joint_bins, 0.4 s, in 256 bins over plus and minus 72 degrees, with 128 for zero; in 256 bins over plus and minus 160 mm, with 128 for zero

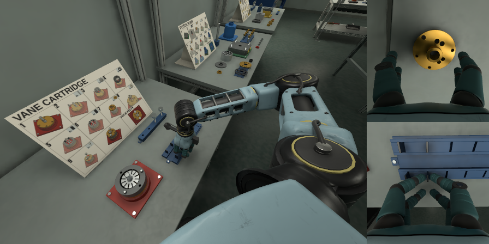R joints 73 67 -94 128 -107 79 -51, 356 -226 34, 0 0 -100, 41 -91 0, 7, tips 18 -12 131, 19 12 131, -19 11 131, -19 -12 131. L joints 89 108 -106 107 -95 73 -46, 305 534 48, 0 0 -100, 70 -72 0, 112, tips 18 66 131, 19 -66 132, -19 -66 132, -19 66 131. Torso joints 674. Base. Camera 115 -44 571, 53 -38 -76, -58 -81 0

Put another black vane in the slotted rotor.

128 128 128 128 128 128 128 1 128 132 128 128 124 128 128 124 128 128 133 128 128 128 128 128 128 128 128 255 128 128 128 128 128 128 128 128 128 128 128 128 128 128 128 128
